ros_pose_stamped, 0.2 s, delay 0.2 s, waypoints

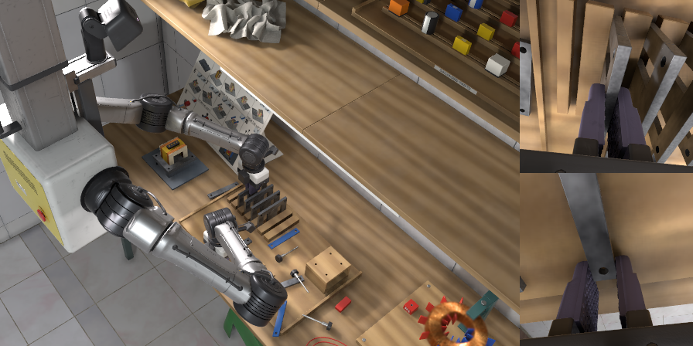R 298 -256 21, 0 0 -100, -6 -100 0, 19. L 524 -151 81, 0 0 -100, -6 -100 0, 8. Base. Camera -344 -1048 1544, 47 47 -74, 73 -68 3
right_pose: {position: {x: 0.2980, y: -0.2560, z: 0.0212}, orientation: {x: 0.999, y: -0.032, z: -0.001, w: 0.001}}
right_gripper: {position: 0.0192}
left_pose: {position: {x: 0.5242, y: -0.1507, z: 0.0813}, orientation: {x: 1.000, y: -0.031, z: 0.001, w: 0.000}}
left_gripper: {position: 0.0079}
base: {forward: 0.0000, left: 0.0000, turn_left: 0.000}

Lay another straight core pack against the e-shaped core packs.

right_pose: {position: {x: 0.2980, y: -0.2554, z: 0.0215}, orientation: {x: 1.000, y: -0.028, z: -0.001, w: 0.001}}
right_gripper: {position: 0.0004}
left_pose: {position: {x: 0.5242, y: -0.1507, z: 0.0883}, orientation: {x: 0.999, y: -0.032, z: -0.002, w: 0.001}}
left_gripper: {position: 0.0004}
